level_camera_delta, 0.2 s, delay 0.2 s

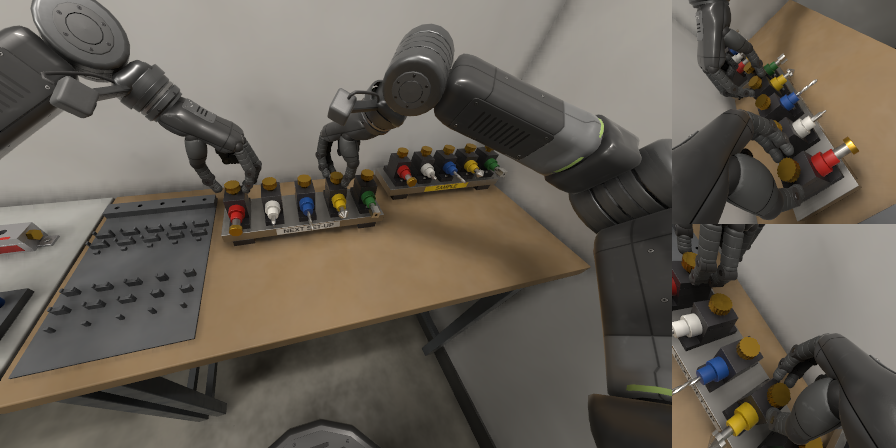R 19 254 378, 0 100 1, -66 -1 75, 30, tips 14 24 124, 24 69 125, 6 69 125, -10 40 62, -22 39 56. L -170 254 329, 0 100 0, -98 0 -21, 33, tips 16 -23 125, 24 -71 125, 6 -71 125, -10 -40 66, -21 -39 59. Base. Head -15 31. Camera 361, 5 72 69, 100 -7 0

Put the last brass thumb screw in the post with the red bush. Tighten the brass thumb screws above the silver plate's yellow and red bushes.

R500501500500500500485t501507500i499494500m500494500r500500504l501499503 L500500500500500500499t500500500i500500500m500499500r500500500l500500501 B500500500
